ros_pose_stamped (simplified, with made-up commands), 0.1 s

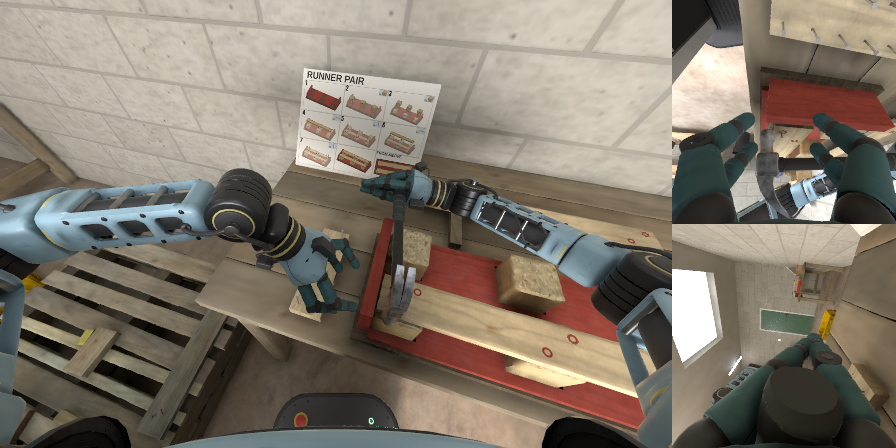R 573 -84 135, 21 98 6, 14 4 -99, 0, tips 19 23 127, 19 33 141, -19 10 140, -19 -11 140. L 316 -13 125, -7 -57 -82, 99 -14 1, 59, tips 19 38 131, 19 -38 131, -19 -38 131, -19 38 131. Base. Head 0 50. Camera 132 -1 515, 63 0 -77, 0 -100 0
right_pose: {position: {x: 0.5735, y: -0.0842, z: 0.1352}, orientation: {x: -0.683, y: 0.028, z: -0.123, w: 0.719}}
right_gripper: {position: 0.0000}
right_thumb: {thumb_x: 0.0186, thumb_y: 0.0230, thumb_z: 0.1269}
right_index: {index_x: 0.0186, index_y: 0.0330, index_z: 0.1411}
right_middle: {middle_x: -0.0186, middle_y: 0.0097, middle_z: 0.1397}
right_ring: {ring_x: -0.0186, ring_y: -0.0108, ring_z: 0.1396}
left_pose: {position: {x: 0.3164, y: -0.0130, z: 0.1248}, orientation: {x: 0.720, y: 0.626, z: -0.224, w: 0.200}}
left_gripper: {position: 0.0594}
left_thumb: {thumb_x: 0.0187, thumb_y: 0.0377, thumb_z: 0.1309}
left_index: {index_x: 0.0186, index_y: -0.0380, index_z: 0.1307}
left_middle: {middle_x: -0.0186, middle_y: -0.0376, middle_z: 0.1311}
left_ring: {ring_x: -0.0186, ring_y: 0.0377, ring_z: 0.1306}
base: {forward: 0.0000, left: 0.0000, turn_left: 0.000}
head: {pan: 0.002, tilt: 0.880}

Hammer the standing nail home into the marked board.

right_pose: {position: {x: 0.5816, y: -0.0952, z: 0.1735}, orientation: {x: -0.698, y: 0.113, z: -0.037, w: 0.706}}
right_thumb: {thumb_x: 0.0186, thumb_y: 0.0539, thumb_z: 0.0926}
right_index: {index_x: 0.0186, index_y: -0.0198, index_z: 0.1271}
right_middle: {middle_x: -0.0186, middle_y: 0.0118, middle_z: 0.1398}
right_ring: {ring_x: -0.0186, ring_y: -0.0101, ring_z: 0.1395}
left_pose: {position: {x: 0.3153, y: -0.0125, z: 0.1251}, orientation: {x: 0.720, y: 0.626, z: -0.223, w: 0.200}}
left_gripper: {position: 0.0598}
left_thumb: {thumb_x: 0.0190, thumb_y: 0.0384, thumb_z: 0.1308}
left_index: {index_x: 0.0186, index_y: -0.0383, index_z: 0.1307}
left_ring: {ring_x: -0.0186, ring_y: 0.0381, ring_z: 0.1306}
base: {forward: -0.0001, left: 0.0001, turn_left: 0.000}
head: {pan: 0.000, tilt: 0.881}
